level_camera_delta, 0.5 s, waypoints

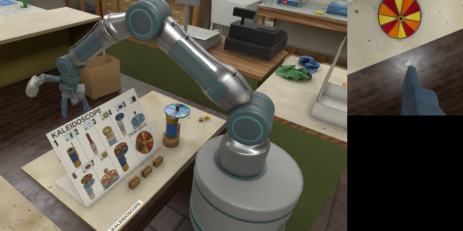R -416 647 925, -27 96 11, -93 -23 -30, 78. Camera 849, 3 57 82, 100 -5 0

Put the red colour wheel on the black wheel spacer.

R455622419485499474500
